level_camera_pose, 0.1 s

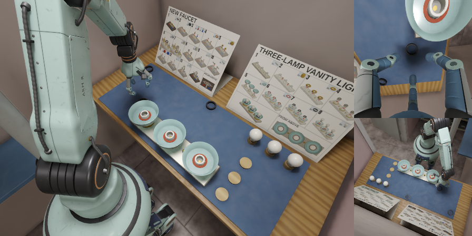R -204 602 595, 0 100 -1, -99 0 -17, 62, tips 0 -39 147, 34 19 146, -34 19 146. Base. Camera 743, -4 82 57, 100 4 0
R449651399500600499401500483062t500500500i500500500m500500500 B500500500

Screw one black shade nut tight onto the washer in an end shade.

R449659400499600499405499469062t500501500i501500500
